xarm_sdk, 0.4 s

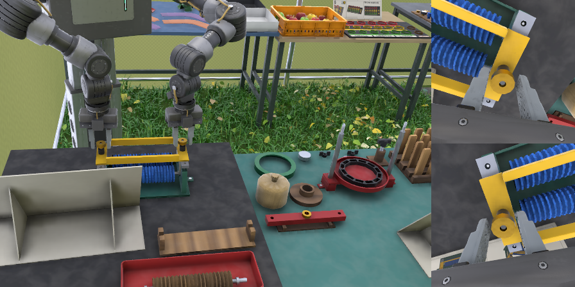R 458 -124 162, -1 0 -100, 37 93 0, 38. L 539 124 162, 0 0 -100, 15 99 0, 38. Base. Camera 1658 -414 957, -72 43 -54, 47 88 7
right.set_servo_cartesian([458.3, -124.4, 161.7, -179.9, -0.3, 158.3])
right.set_gripper_position(293)
left.set_servo_cartesian([539.2, 123.8, 162.1, -179.8, 0.1, 171.4])
left.set_gripper_position(293)
base.move(0.0, 0.0, 0.0)

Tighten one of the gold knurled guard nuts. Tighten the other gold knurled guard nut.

right.set_servo_cartesian([458.5, -124.9, 161.5, -179.9, -0.3, 158.1])
right.set_gripper_position(0)
left.set_servo_cartesian([538.6, 123.6, 161.9, -179.8, 0.1, 171.2])
left.set_gripper_position(0)
